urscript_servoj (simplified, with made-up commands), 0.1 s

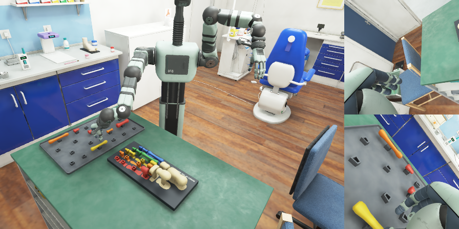R joints 94 6 -3 39 68 -60 66, 526 -421 79, 0 0 -100, -66 -75 0, 13, tips 13 21 105, 13 58 105, 5 36 62, -8 34 55. L joints 158 -16 -69 106 -70 -25 1, 436 352 429, 0 0 -100, -100 0 0, 81, tips 13 10 103, 18 -89 104, 3 -89 105, -11 -90 102. Torso joints 829. Base. Camera 1403 -106 796, -84 6 -54, 4 100 5
right: servoj([1.6397, 0.1050, -0.0437, 0.6752, 1.1893, -1.0522, 1.1449])
right: rq_move(213)
right: set_thumb([0.013, 0.021, 0.105])
right: set_index([0.013, 0.058, 0.105])
right: set_middle([0.005, 0.036, 0.062])
right: set_ring([-0.008, 0.034, 0.055])
left: servoj([2.7546, -0.2778, -1.2101, 1.8562, -1.2300, -0.4371, 0.0118])
left: rq_move(0)
left: set_thumb([0.013, 0.010, 0.103])
left: set_index([0.018, -0.089, 0.104])
left: set_middle([0.003, -0.089, 0.105])
left: set_ring([-0.011, -0.090, 0.102])
set_torso([0.829])
set_base([0.000, 0.000, 0.0000])

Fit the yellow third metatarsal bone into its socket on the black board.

right: servoj([1.5987, 0.1043, -0.0619, 0.6382, 1.1674, -1.0776, 1.1714])
right: rq_move(212)
right: set_ring([-0.009, 0.034, 0.055])
left: servoj([2.7552, -0.2778, -1.2110, 1.8575, -1.2303, -0.4373, 0.0103])
set_base([0.000, 0.000, -0.0002])
